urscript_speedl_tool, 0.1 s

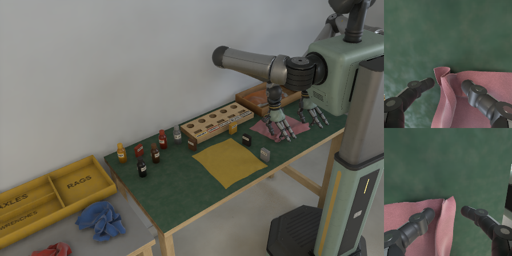R 562 1045 1523, 10 98 -17, 56 -19 -81, 36, tips 0 -28 145, 23 102 129, 0 26 146, -23 102 130. L 375 1044 1422, 10 98 -16, -56 19 80, 37, tips 0 28 145, 23 -103 129, 0 -26 147, -23 -98 133. Base. Camera 1083, -3 57 82, 100 6 0

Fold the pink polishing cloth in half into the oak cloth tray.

speedl(in_tool([-0.004, 0.018, -0.059, 0.22, 0.03, 0.00]), a=5) # right
rq_move(181) # right
set_thumb([0.000, 0.000, 0.000]) # right
set_index([0.000, 0.000, 0.000]) # right
set_middle([0.000, 0.000, 0.000]) # right
set_ring([0.000, 0.000, 0.000]) # right
speedl(in_tool([0.001, -0.011, -0.054, -0.15, 0.02, -0.02]), a=5) # left
rq_move(180) # left
set_thumb([0.000, 0.000, 0.000]) # left
set_index([0.000, 0.000, 0.000]) # left
set_middle([0.000, 0.000, 0.000]) # left
set_ring([0.000, 0.000, 0.000]) # left
set_base([0.000, 0.000, 0.00])
